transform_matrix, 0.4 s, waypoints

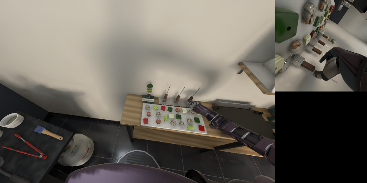R 512 -330 99, 98 3 -22, -2 100 5, 19, tips 13 18 104, 13 62 106, 6 37 57, -9 35 50, -18 33 46. Base. Head 8 52. Camera 125 7 648, 61 9 -79, 14 -99 0
matrix: -0.219 -0.017 0.976 0.512 0.045 0.999 0.028 -0.330 -0.975 0.050 -0.217 0.099; gripper: 0.019; thumb: 0.013 0.018 0.104; index: 0.013 0.062 0.106; middle: 0.006 0.037 0.057; ring: -0.009 0.035 0.050; little: -0.018 0.033 0.046
base: 0.000 0.000 0.000
head: 0.140 0.906

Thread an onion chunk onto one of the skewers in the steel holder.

matrix: -0.482 0.081 0.872 0.447 0.348 0.931 0.106 -0.354 -0.804 0.355 -0.477 0.112; gripper: 0.030; thumb: 0.013 0.010 0.104; index: 0.013 0.068 0.106; middle: 0.005 0.037 0.062; ring: -0.009 0.034 0.055; little: -0.018 0.033 0.049
